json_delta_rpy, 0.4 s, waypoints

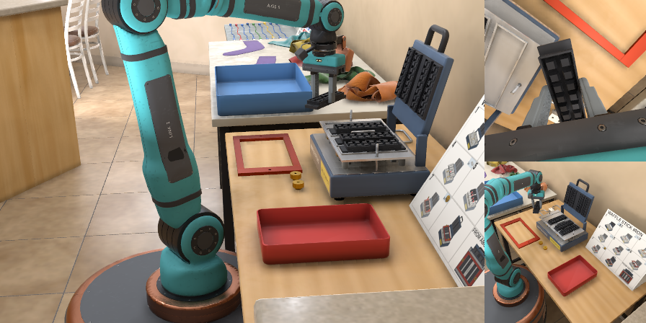R 316 360 160, 1 0 -100, -95 31 -1, 42. Camera 764 -1366 639, -35 87 -35, 93 36 -3

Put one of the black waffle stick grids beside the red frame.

{"arm": {"position": {"x": -43.3, "y": 34.5, "z": -91.6}, "rotation": {"roll": 0.5, "pitch": 0.5, "yaw": 33.5}, "grip": 0.01}}
